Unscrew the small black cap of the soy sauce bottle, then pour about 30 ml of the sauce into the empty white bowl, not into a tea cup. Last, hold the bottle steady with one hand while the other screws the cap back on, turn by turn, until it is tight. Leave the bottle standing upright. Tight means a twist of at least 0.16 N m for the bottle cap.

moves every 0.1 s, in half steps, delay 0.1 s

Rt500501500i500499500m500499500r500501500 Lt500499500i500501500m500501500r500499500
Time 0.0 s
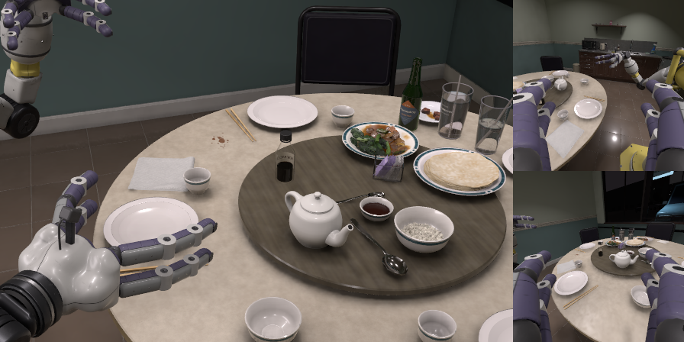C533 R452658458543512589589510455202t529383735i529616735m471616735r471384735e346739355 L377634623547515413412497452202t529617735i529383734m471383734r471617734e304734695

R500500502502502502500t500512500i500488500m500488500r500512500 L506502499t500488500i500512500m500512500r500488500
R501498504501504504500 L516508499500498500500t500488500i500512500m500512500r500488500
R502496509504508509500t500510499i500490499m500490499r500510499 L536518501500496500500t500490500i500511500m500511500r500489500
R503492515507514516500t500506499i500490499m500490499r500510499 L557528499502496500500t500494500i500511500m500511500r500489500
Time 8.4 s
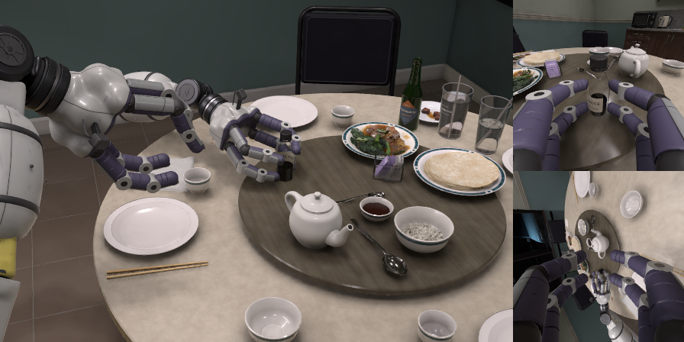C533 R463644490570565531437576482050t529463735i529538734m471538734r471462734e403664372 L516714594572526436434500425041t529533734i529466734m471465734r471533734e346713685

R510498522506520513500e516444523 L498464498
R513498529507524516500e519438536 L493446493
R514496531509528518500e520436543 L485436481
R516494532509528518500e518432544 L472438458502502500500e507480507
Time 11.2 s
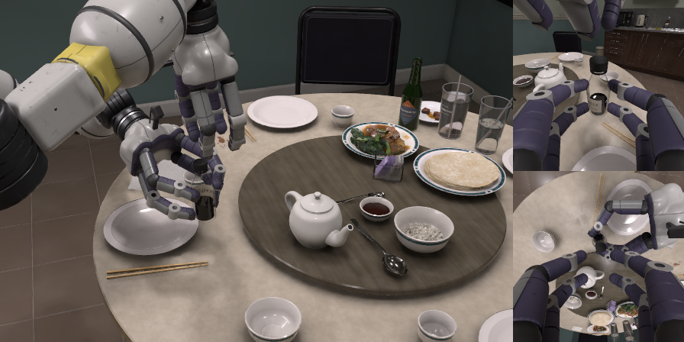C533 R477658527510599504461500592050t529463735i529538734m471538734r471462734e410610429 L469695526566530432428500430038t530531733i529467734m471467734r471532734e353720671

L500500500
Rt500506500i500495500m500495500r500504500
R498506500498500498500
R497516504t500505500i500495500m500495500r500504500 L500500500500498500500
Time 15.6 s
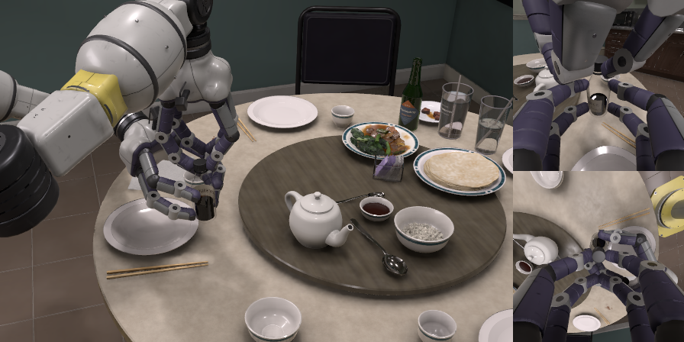C533 R470671533504600507400504499023t530477734i529525734m471509733r471490733e413620427 L470695526567530432429500429038t530531733i529468733m471467733r471533734e353720671

R484500497495430503500
R484498497497430504500
R487498493497430504500e497486506
R487498491495430503500e491474502
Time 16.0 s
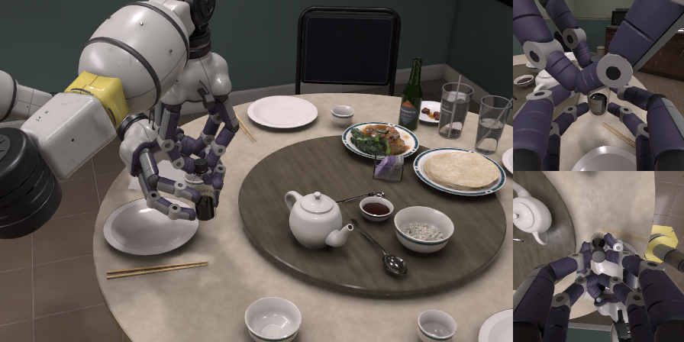C533 R466672532499600505412501452023t530477734i529525734m471509733r471490733e413621428 L470695526567530432429500430038t530531733i529468733m471467733r471533734e353720671

R488498489496432501500i501470487e495482503
R490498488498430502500e494476501
R493498486497430504500e493478503
R494496487497432504500e493476505
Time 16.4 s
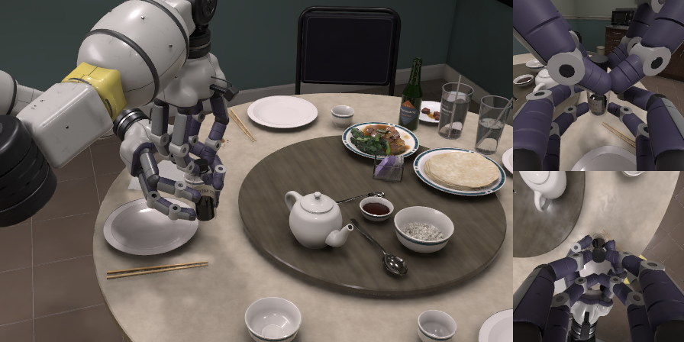C533 R464671529495600501450499413023t530477734i529525734m471509733r471490733e412616429 L470695526567530432429500430038t530531733i529468733m471467733r471533734e353720671

R497498485495430503500e491474506
R497498483496430501500e491472504
R499498484498432502500e491472502
R503496484497432504500e491478504
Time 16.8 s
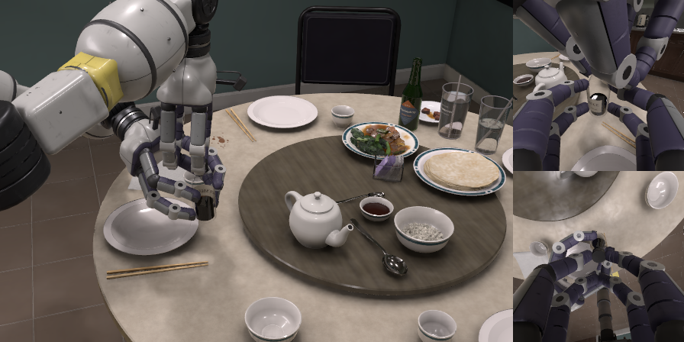C533 R463671526494600495503496400023t530477734i529525734m471509733r471490733e410611430 L470695526567530432429499430038t530531733i529468733m471467733r471533734e353720671

R505496485497430504500e491474506
R507498485498430502500e493480503
R509496487498430502500e497492504 L498498500
R511498488496430501500e495486505
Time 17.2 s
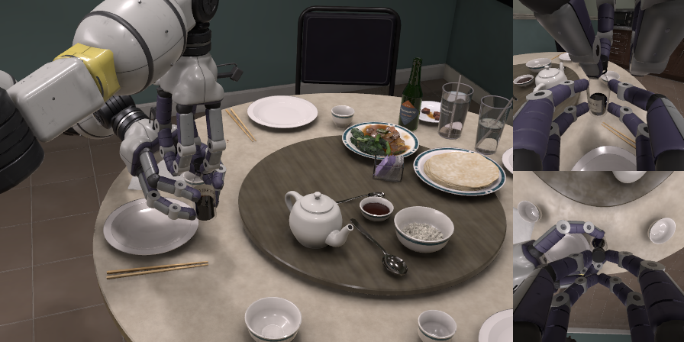C533 R464671522495599490555495417023t530477734i529525734m471509733r471490733e408606431 L469695526567530432429499430038t530531733i529467733m471467733r471533734e353720671

R512498490496430501500e491478504
R512496492498430502500e494486501
R514496492498430502500
R517498495498432502500
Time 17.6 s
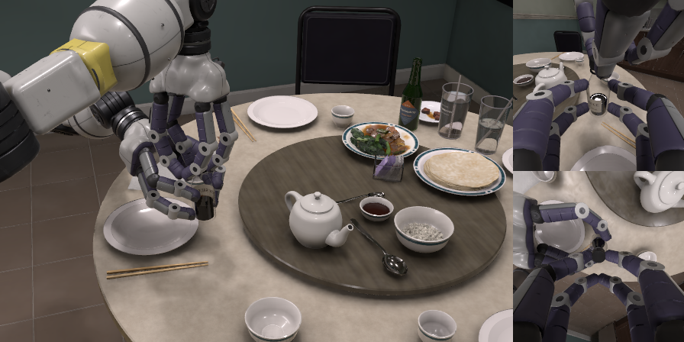C533 R467670520499599486591495458023t530477734i529525734m471509733r471490733e407604431 L469695526567530432429499430038t530531733i529467733m471467733r471533734e353720671

R516496499498432502500
R516496499496430501500
R516498501496430501500
R515498505498434502500
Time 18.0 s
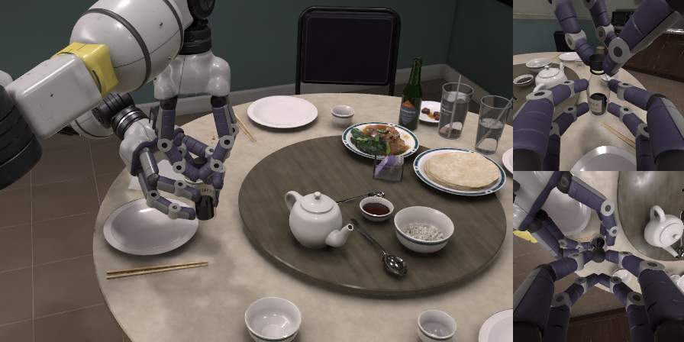C533 R471670519506599485598497519023t530477734i529525734m471509733r471490733e408606431 L469695526567530432429499430038t530531733i529467733m471467733r471532734e353720671

R513498505498442502500
R511498504498450502500i501470487
R509496506498460502500i501470487e498496500
R505496505500468500500i501470487
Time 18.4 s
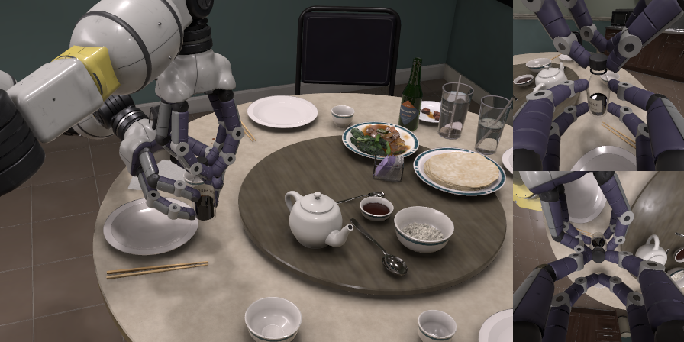C533 R474670520509599486585500553023t530477734i529525734m471509733r471490733e408607431 L469695526567530432429499430038t530531733i529467733m471467733r471532734e353720671

R503494505500478500500i501470487
R502496502500488500500i501470487
Ri501470487 L500498500500500498500
Ri501470487 L500498500
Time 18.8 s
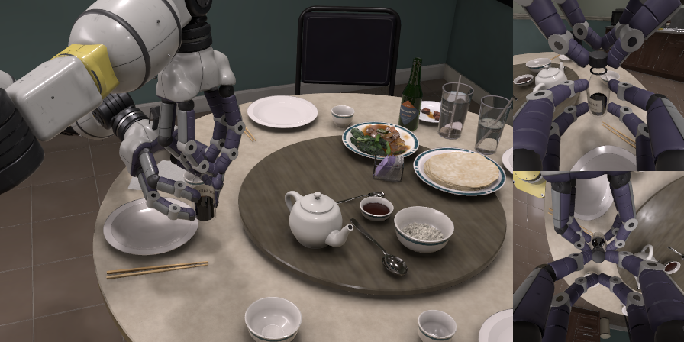C533 R474669521511599487576500565023t530476734i529525734m471509733r471490733e408606430 L469695526567530432429500430038t530531733i529467733m471467733r471532734e353720671

Ri501470487
R502502500500500500500i501470487
Ri502470487
R500500500i502470487
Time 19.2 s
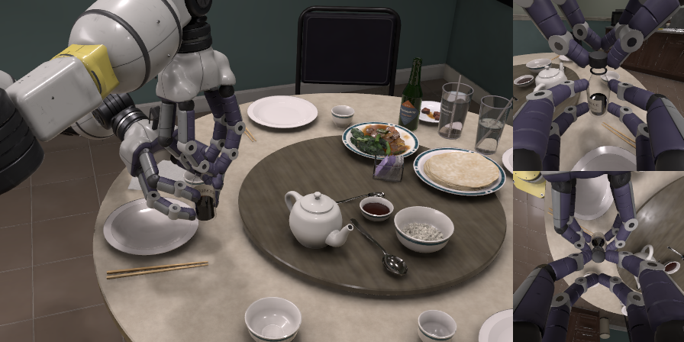C533 R474669521511599487576500565023t530476734i529525734m471509733r471490733e408606430 L469695526567530432429500430038t530531733i529467733m471467733r471532734e353720671

R500496500i502470487
R500492500i502470487
R498484502i502470487
R498472502i502470487
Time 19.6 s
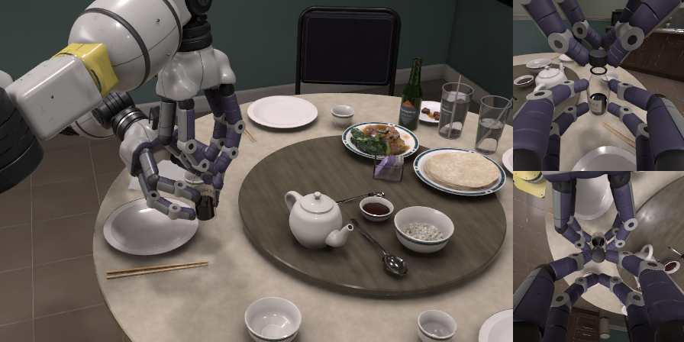C533 R474668521511599487576500565023t530477734i529525734m471509733r471490733e408606431 L469695526567530432429500430038t530531733i529468733m471467733r471532734e353720671

R498456498500500498500i502470487 L500500498502502498500
R498442487501500496500i502470487 L505500495506502499500
R497444463502502492500i502470487 L514500491513502498500
R497460430503506484500i502470487 L522498482519506498500
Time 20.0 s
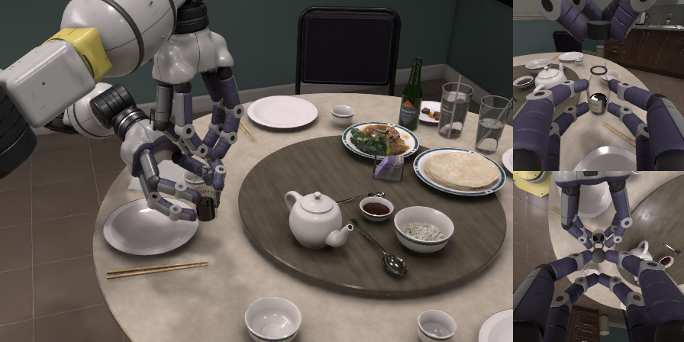C533 R474656517514598488576497565023t530477734i529525734m471509733r471490733e406600427 L471695525567532433428504431038t530531733i529468733m471467733r471532734e356718670

R500480408504506480500i502470487 L530500473525508497500
R499492400506506481500i502470487e478488373 L534502470529508496500
R500498398504506480500i502470487 L536502470532508494500
R500498398504506480500i502470487 L537500468532508494500
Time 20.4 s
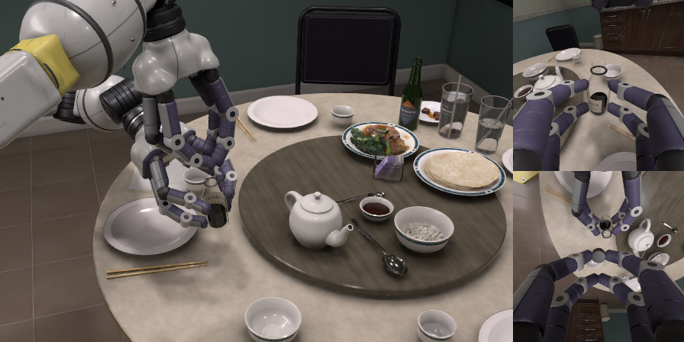C533 R475653496531595489577482561023t530477734i529525734m471509733r471490733e401597400 L478696519564544437424521438038t530531733i529468733m471467733r471532734e367705665

R499498400503506482500i502470487 L537502468531508496500
R499498400503506482500i502470487 L537504468533508496500
R499496400503506482500i502470487 L536502470534508494500
R499496400503508482500i502470487 L535502468531508496500
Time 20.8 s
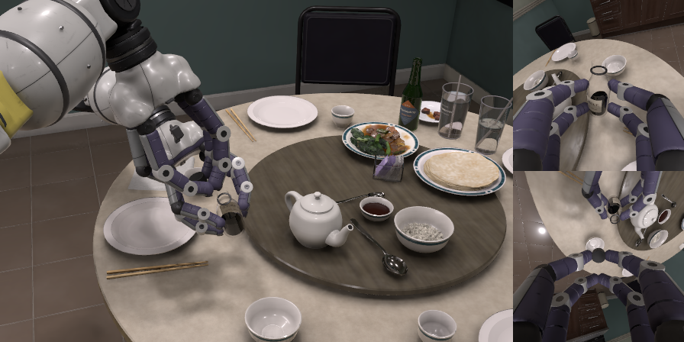C533 R475653477544589491576469557023t530477734i529525734m471509733r471490733e395599381 L485698513562555444422536449038t530531733i529468733m471467733r471532734e376694657

R501498400503508482500i502470487e452516403 L537506469531508496500
R501500400503506482500i502470487e447520406 L537508468532508494500
R500500398502506482500i502470487e445526408 L535508466532508494500
R499500400502508480500i502470487 L535510466534508494500
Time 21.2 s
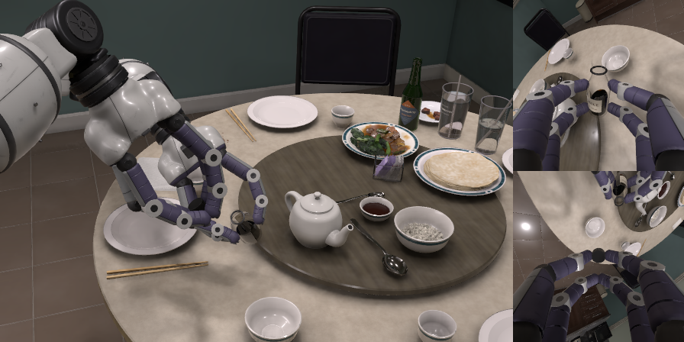C533 R476652452558581491572454552023t530477734i529525734m471509733r471490733e381605353 L495700505560566455420551468038t530531733i529468733m471467733r471533734e387678641

R501498400502508480500i502470487 L537510467534508494500
R499498400502506480500i502470487 L535514468532508494500
R499500400504506480500i502470487 L535516466532508494500
R500500406504506480500i502470487e430544423 L535518466532508492500
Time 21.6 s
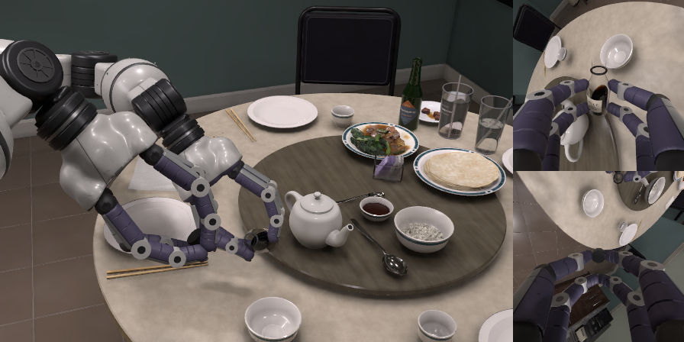C533 R477651430570571490566442547023t530477734i529525734m471509733r471490733e367615334 L503704499560573468421560489038t530531733i529468733m471467733r471533734e393667625

R501500423501506484500i502470487e442534442 L535520466532508492500
R500498447500504488500i502470487e459526461 L535526468532506494500
R501500472499504494500i502470487e480514480 L530526471528506493500
R500500490i502470487e493502493 L523522478522504494500
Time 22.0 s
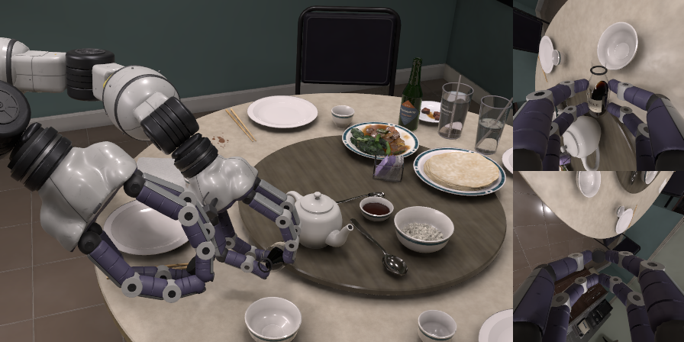C533 R477651417576564489561435544023t530477734i529525734m471509733r471490733e358621325 L510710492561577482423563508038t530531733i529468733m471467733r471533734e395660606

Ri502470487 L517514487515504495500
Ri502470487 L510510490509502496500t500482493i500528490m500528490r500470489
R500500500500500500500i502470487 L503508494
R500500500500500498500i502470487
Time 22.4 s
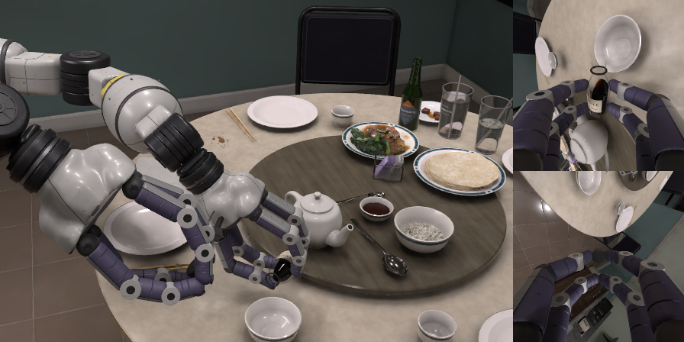C533 R477651417576564488562435544023t530477734i529525734m471509733r471490733e358621326 L513712490563577487425564515038t530531733i529468733m471467733r471532734e395658599

Ri502470487
Rt499519492i502470487 L500500500
Ri502470487
Ri502470487
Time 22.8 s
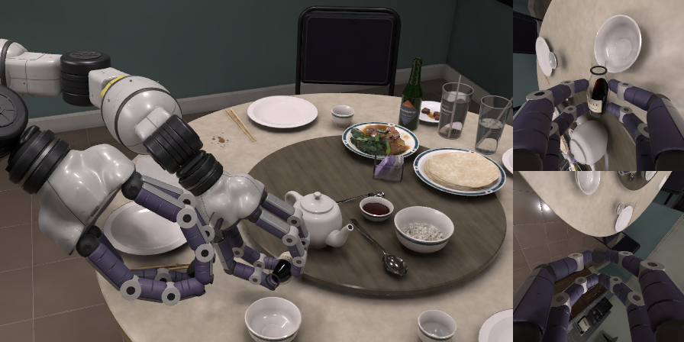C533 R477651417577563488561434544023t529476734i529525734m471509733r471490733e358621325 L513712490563577487425564515038t530531733i529467733m471467733r471532734e395658599

Ri502470487
Ri502470487
Ri502470487
Ri502470487
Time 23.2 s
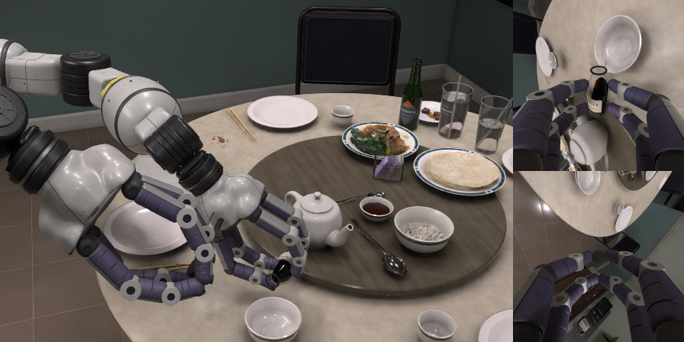C533 R477651417576563488561434544023t529476734i529525734m471509733r471490733e358621325 L513712490563576487425564515038t530531733i529467733m471467733r471532734e395658599

Ri502470487
Ri502470487
Ri502470487
Ri502470487
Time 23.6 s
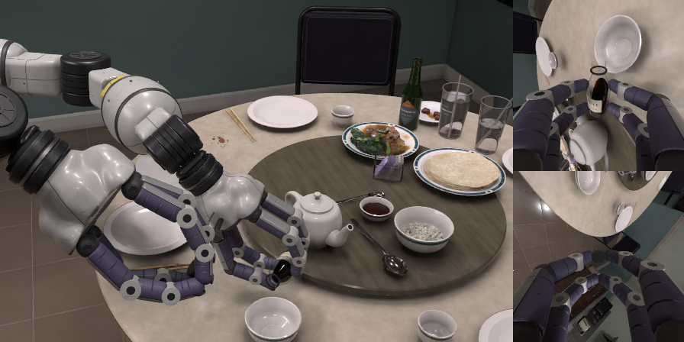C533 R477651417576563488561434544023t529476734i529525734m471509733r471490733e358621325 L513712490563576487425564515038t530531733i529467733m471467733r471532734e395658599

Ri502470487
Ri502470487
Ri502470487 L500498498502500500500
Ri502470487 L500500498506500499500
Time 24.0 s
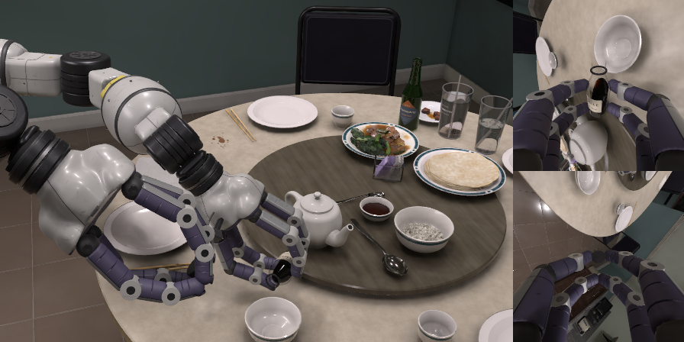C533 R477651417576563488561434544023t529476734i529525734m471509733r471490733e358621325 L513712490563577487425564515038t530531733i529467733m471467733r471532734e395658599

Ri502470487 L501502496509500496500
Ri502470487 L503506496511500494500
Ri502470487 L503506496514500492500
Ri502470487 L501504494514500492500
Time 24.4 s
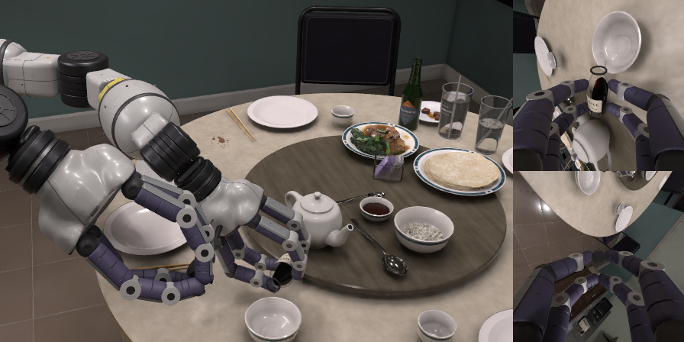C533 R477651417576563488561435544023t529476734i529525734m471509733r471490733e358621325 L514713490565575493427565520038t530531733i529467733m471467733r471532734e395657596

Ri502470487 L502502492513500494500
Ri502470487 L501502496511500496500
Ri501470487 L500502498509500496500
Ri501470487 L500502498505500497500
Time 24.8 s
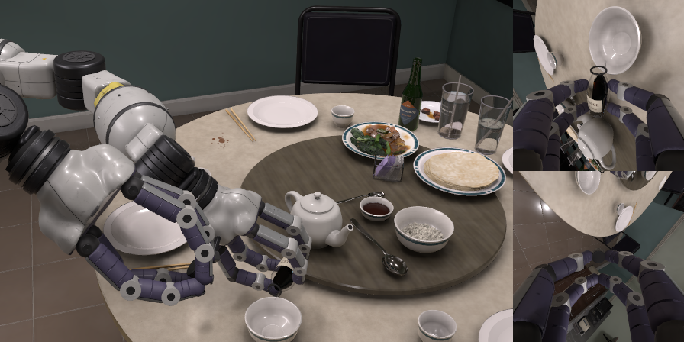C533 R477651417576563488561434544023t529476734i529525734m471509733r471490733e358621325 L514714489568573499430566526038t530531733i529467733m471467733r471532734e395656590

Ri501470487 L498502498505500497500
Ri501470487
L498500500504500499500
L500496500504500499500
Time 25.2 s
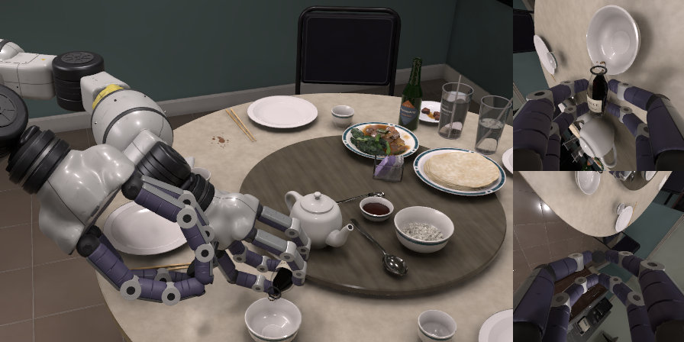C533 R477651417576563488561434544023t529476734i529525734m471509733r471490733e358621325 L514714489570571502431567529038t530531733i529467733m471467733r471532734e395655588

L500496498505500497500
L498496498505500497500
L498496498504500499500
L498494498504500499500
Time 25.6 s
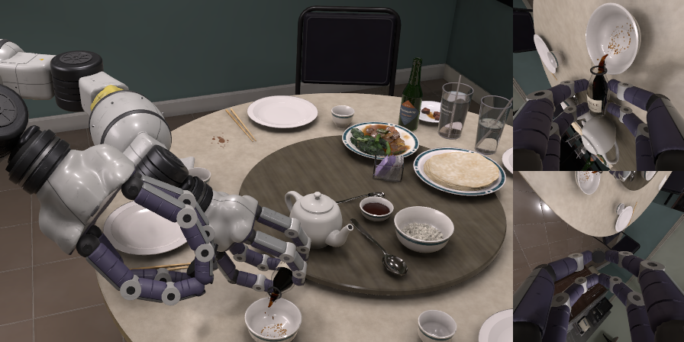C533 R477651417576563488561434544023t529476734i529525734m471509733r471490733e358621325 L514714489571570504432567531038t530531733i529467733m471467733r471532734e394655587

L498494500504498499500
L498496500505498497500
L500496500505500497500e500504492
L500496500504500499500
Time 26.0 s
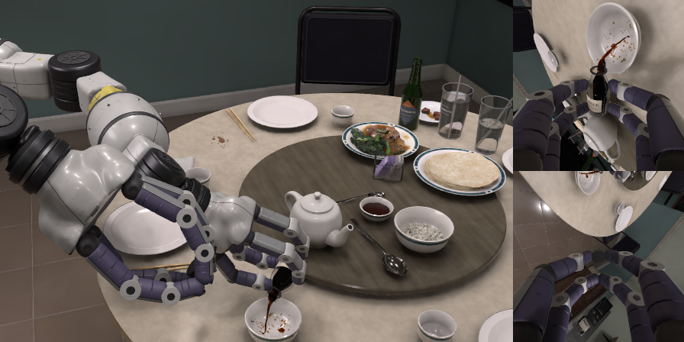C533 R477651417576563488561434544023t529476734i529525734m471509733r471490733e358621325 L514713489572569507433567533038t530531733i529467733m471467733r471532734e394654584

L500496500504500499500
L498496498505500497500
L498496498505500497500
hold
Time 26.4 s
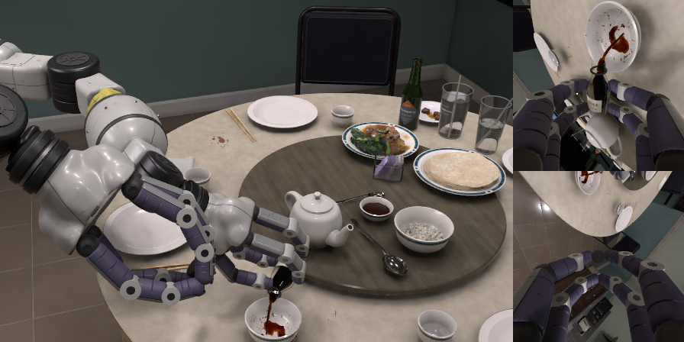C533 R477651417576563488561434544023t529476734i529525734m471509733r471490733e358621325 L514712489573567509434567535038t530531733i529467733m471467733r471532734e394654583

hold
hold
hold
hold
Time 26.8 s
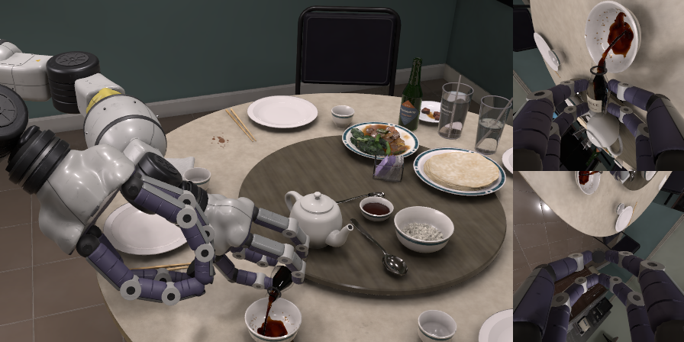C533 R477651417576563488561434544023t529476734i529525734m471509733r471490733e358621325 L514712488574567510434567536038t530531733i529467733m471467733r471532734e394653583

hold
hold
hold
hold
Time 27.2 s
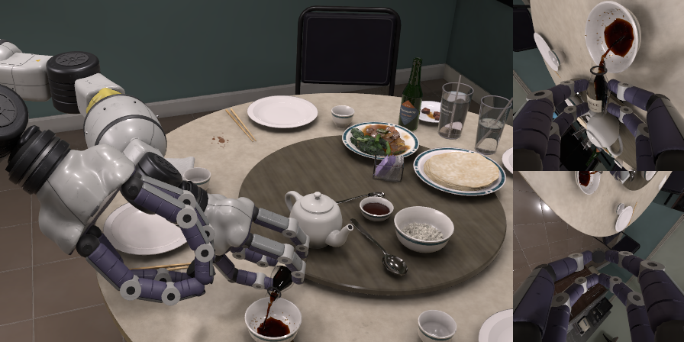C533 R477651417576563488561434544023t529476734i529525734m471509733r471490733e358621325 L514712488574567510434567536038t530531733i529467733m471467733r471532734e394653583

hold
hold
hold
hold
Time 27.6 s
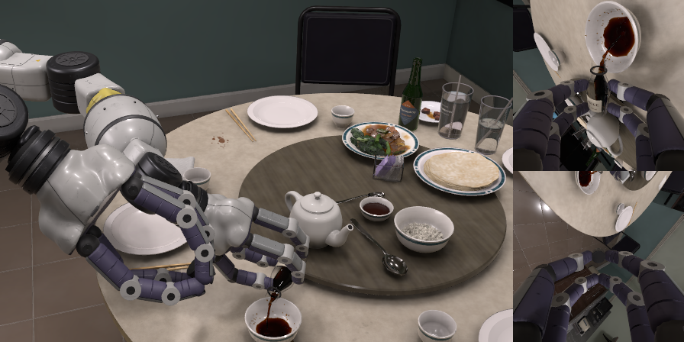C533 R477651417576563488561434544023t529476734i529525734m471509733r471490733e358621325 L514712488574567510434567536038t530531733i529467733m471467733r471532734e394653583

hold
hold
L500502500498500502500
L502504502493500505500
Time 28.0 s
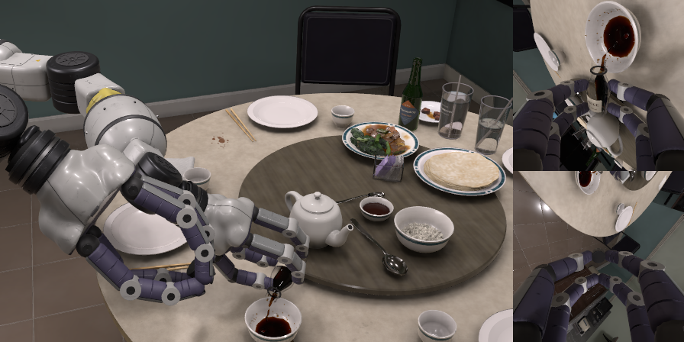C533 R477651417576563488561434544023t529476734i529525734m471509733r471490733e358621325 L514712488573567509434567535038t530531733i529467733m471467733r471532734e394654583

L503506505487500506500
L503508507480500508500
L503504507475500511500
L501496504475502511500
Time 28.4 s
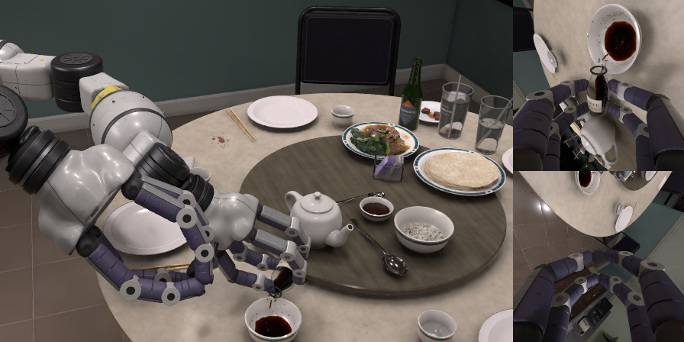C533 R477651417577563488561434544023t529476734i529525734m471509733r471490733e358621325 L515714489570572502431567527038t530531733i529467733m471467733r471532734e394655587

L501490504475502511500
L502490502476500509500
L502490502480500508500
L500494500484502507500
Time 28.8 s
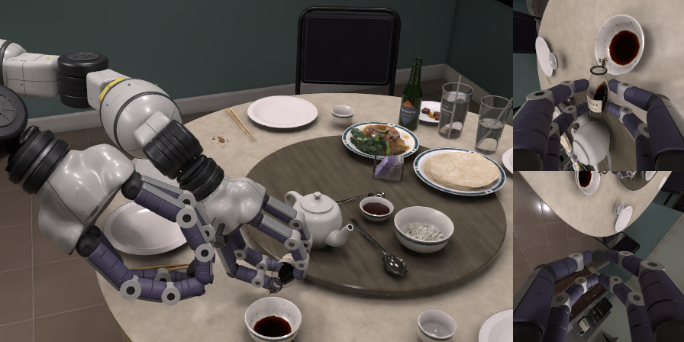C533 R477651417577563488561434544023t529476734i529525734m471509733r471490733e358621325 L514712489563576488425564516038t530531733i529467733m471467733r471532734e395658595

L500494502489500506500
hold
L500500500498500500500
L500500498
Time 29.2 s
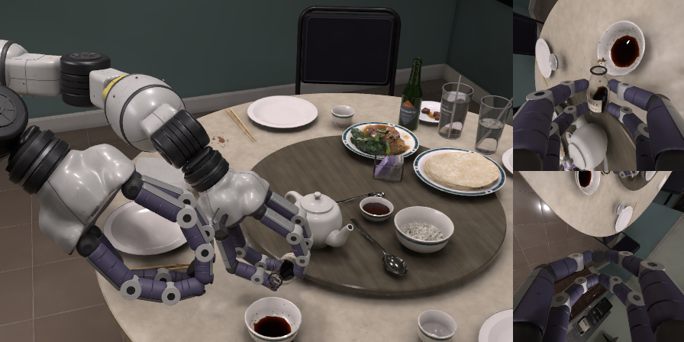C533 R477651417577563488561434544023t529476734i529525734m471509733r471490733e358621325 L514712489561578483423563511038t530531733i529467733m471467733r471532734e395659599

hold
hold
hold
hold
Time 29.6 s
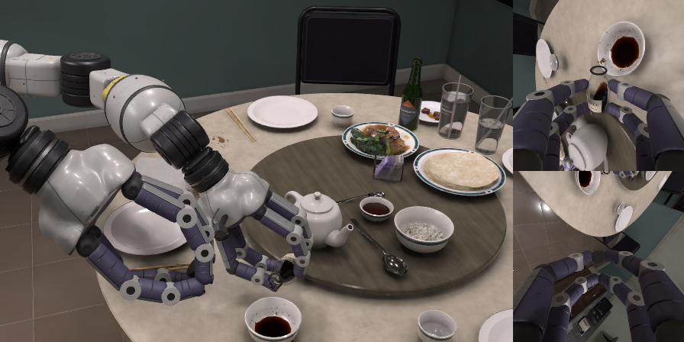C533 R477651417576563488561434544023t529476734i529525734m471509733r471490733e358621325 L514712489561577483423563511038t530531733i529467733m471467733r471532734e395659599

hold
L493494505498500500500
R500500502 L487490512492498500500
R500498512500498502500 L479482522483494503500
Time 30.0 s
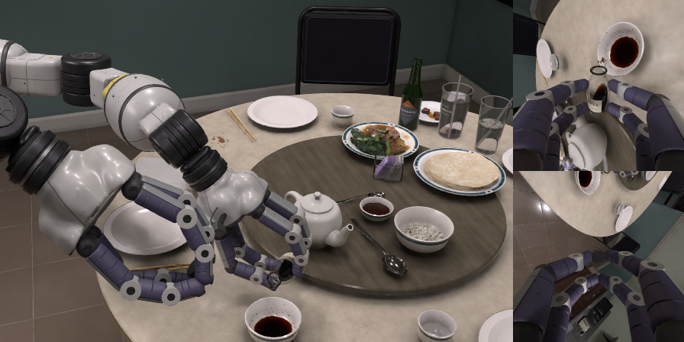C533 R477651417576563488561434544023t529476734i529525734m471509733r471490733e358621325 L513711489561577482423563510038t530531733i529467733m471467733r471532734e395659600

R499498524499498506500 L470474531477492504500
R499498547498498510500 L462470537473492505500e493532586
R500496571497496514500 L459472541468492506500
R501496590496496520500 L459480543466490508500
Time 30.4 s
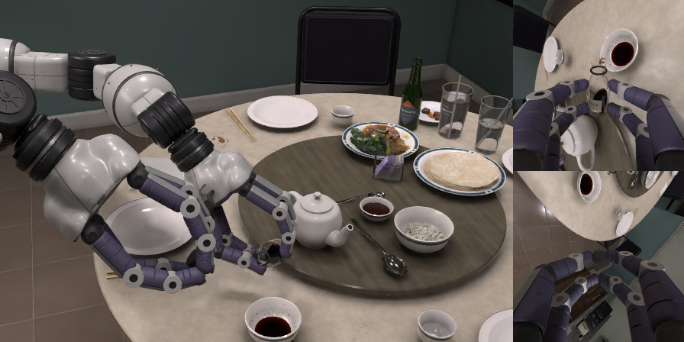C533 R477651424573567489563438546023t529476734i529525734m471509733r471490733e361618329 L506705495561574472422562494038t530531733i529467733m471467733r471532734e395663615

R499496598495496524500 L460484539466490508500
R498496602495494524500e566448588 L460484537466492508500
R500496602496494522500t501519492i499470486e560452589 L460486537468492508500
R501496600496494522500i499470486e559460593 L460488537468492508500
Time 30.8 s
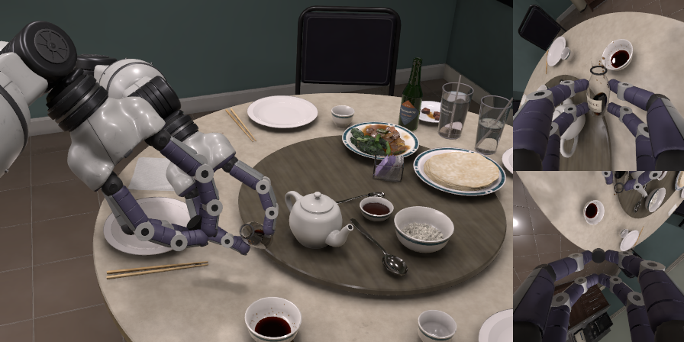C533 R476650449560579490572453551023t529476734i529524734m471509733r471490733e379606351 L496700504561567458421553470038t530531733i529467733m471467733r471532734e389676639

R500498602498494522500i499470487e556468597 L461490535466492506500
R500498604498494522500i499471487e552472598 L460494537466492506500
R498498602496492522500i499471487e549478601 L461494535466492508500
R500496602496492520500i499471487e545480605 L462492535466492506500
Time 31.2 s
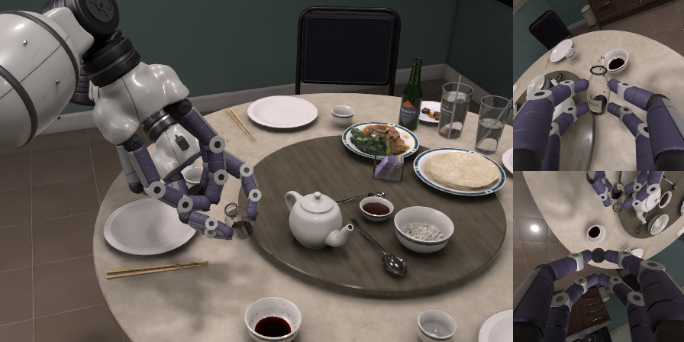C533 R475650469547588490576466555022t530476734i529524734m471509733r471490733e389600368 L488698511562559448421542454038t530531733i529467733m471467733r471532734e382686650

R500498602498494520500i499471487e540484608 L463496533466492506500
R500498602498494518500i499471487e537486611 L461496533466490506500
R500498602497492518500e533490614 L461498533466490506500
R500498602496492520500e529494620 L461496533466492506500
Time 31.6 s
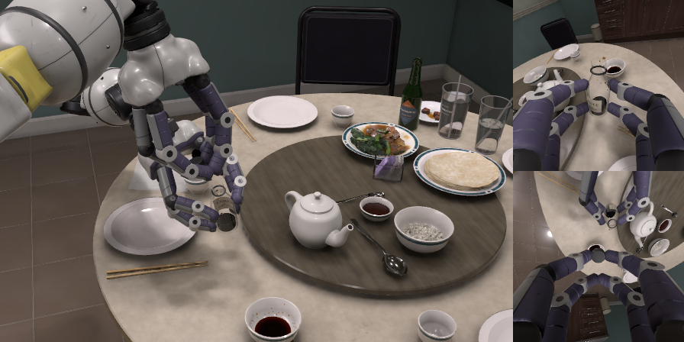C533 R474650494530595489578482560022t530476734i529524734m471509733r471490733e400596399 L478696518564545438425522438038t530531733i529467733m471467733r471532734e369703664

R500500602498494520500e525500623 L463498533466492506500
R501510598497494518500e519506620 L466498528471494504500
R500522592497494516500e516516615 L469500522475494503500
R501542565498496510500e512520574 L482498517481494502500
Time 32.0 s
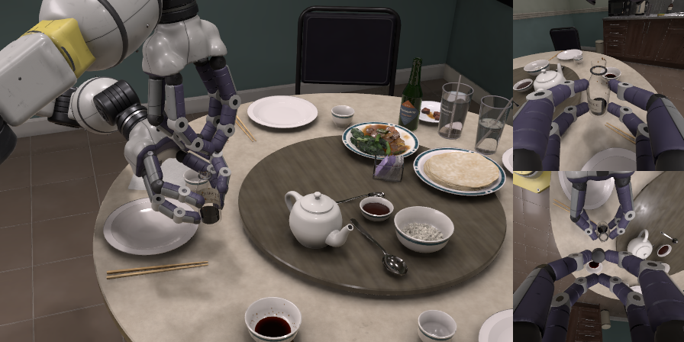C533 R474652516514598488577497564022t530476734i529524734m471509733r471490733e405598427 L471695525566533433428504431038t530531733i529467733m471467733r471532734e357716671

R503558537499496504500 L486500507487498502500
R504554511500498500500
R502540500
R503524496
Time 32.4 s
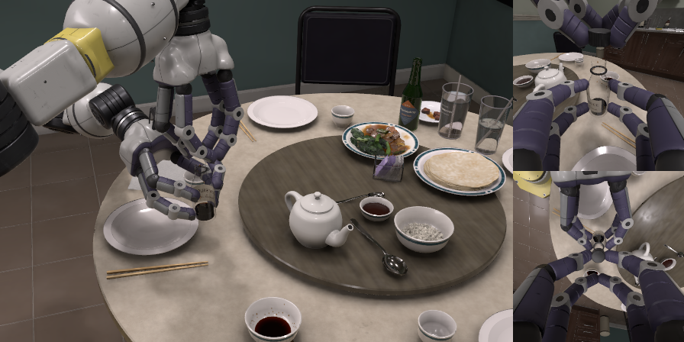C533 R474663521511598486576501565022t530476734i529524734m471509733r471490733e407603432 L469695526567530432429500430038t530531733i529467733m471467733r471532734e353719672

R500514498
L500500502
hold
L500500500
